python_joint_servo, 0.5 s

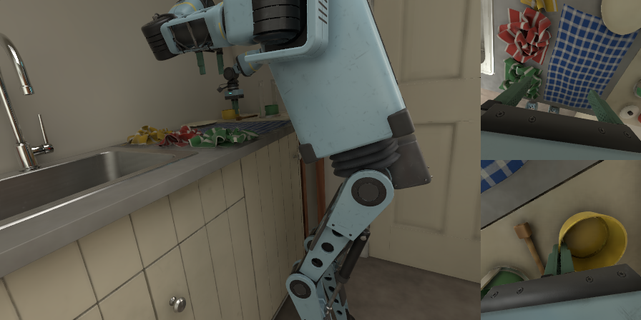R joints -57 137 49 56 117 -71 -68, 596 -464 952, 0 0 -100, 96 -29 0, 3. L joints 111 -1 -65 83 89 -115 85, 429 -56 1149, 0 0 -100, 0 -100 0, 110. Torso joints 465. Base. Camera -163 771 1064, 51 -82 -26, -86 -50 -12
right.servo_j([-0.996, 2.396, 0.859, 0.975, 2.043, -1.245, -1.195])
right.gripper.move(0.003)
left.servo_j([1.937, -0.021, -1.131, 1.457, 1.555, -2.013, 1.482])
left.gripper.move(0.110)
torso.move(0.465)
base.move(0.000, 0.000, 0.000)

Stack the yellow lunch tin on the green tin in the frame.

right.servo_j([-0.842, 2.332, 0.845, 1.095, 2.016, -1.335, -1.157])
right.gripper.move(0.000)
left.servo_j([1.936, -0.020, -1.131, 1.459, 1.556, -2.013, 1.483])
